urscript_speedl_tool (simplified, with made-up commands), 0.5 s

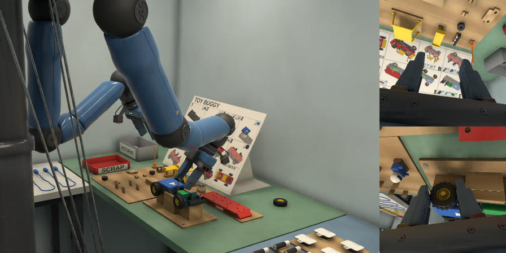R -8 533 1516, -55 83 -11, 55 26 -79, 43. L -133 421 1697, 37 87 34, -68 0 73, 56. Base. Camera 595, 1 23 97, 100 -2 0

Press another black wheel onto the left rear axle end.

right: speedl(in_tool([-0.017, 0.000, 0.010, 0.00, 0.00, 0.00]), a=5)
right: rq_move(165)
left: speedl(in_tool([0.000, 0.000, 0.000, 0.00, 0.00, 0.00]), a=5)
left: rq_move(104)
set_base([0.001, 0.000, 0.000])
